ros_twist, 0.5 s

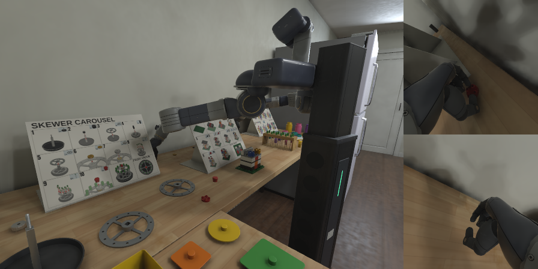R 637 -230 85, 0 0 -100, 100 0 0, 5, tips 18 32 107, 18 62 108, 7 44 74, -10 40 66, -21 39 60. L 538 466 2, 0 1 -100, 1 -100 -1, 11, tips 18 -28 107, 17 -65 108, 6 -44 74, -10 -40 66, -22 -39 59. Base. Camera -430 754 373, 82 -53 -21, -54 -84 2

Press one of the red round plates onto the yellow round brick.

right_twist: {linear: {x: 0.000, y: 0.000, z: 0.000}, angular: {x: 0.00, y: 0.00, z: 0.00}}
right_gripper: {position: 0.006}
right_thumb: {thumb_x: 0.000, thumb_y: 0.000, thumb_z: 0.000}
right_index: {index_x: 0.000, index_y: 0.000, index_z: 0.000}
right_middle: {middle_x: 0.000, middle_y: 0.000, middle_z: 0.000}
right_ring: {ring_x: 0.000, ring_y: 0.000, ring_z: 0.000}
right_little: {little_x: 0.000, little_y: 0.000, little_z: 0.000}
left_twist: {linear: {x: 0.000, y: 0.000, z: 0.000}, angular: {x: 0.00, y: 0.00, z: 0.00}}
left_gripper: {position: 0.008}
left_thumb: {thumb_x: 0.000, thumb_y: -0.006, thumb_z: -0.001}
left_index: {index_x: 0.002, index_y: 0.008, index_z: 0.001}
left_middle: {middle_x: 0.000, middle_y: 0.000, middle_z: 0.000}
left_ring: {ring_x: 0.000, ring_y: 0.000, ring_z: 0.000}
left_little: {little_x: 0.000, little_y: 0.000, little_z: 0.000}
cmd_vel: {linear: {x: 0.000, y: 0.000}, angular: {z: 0.000}}
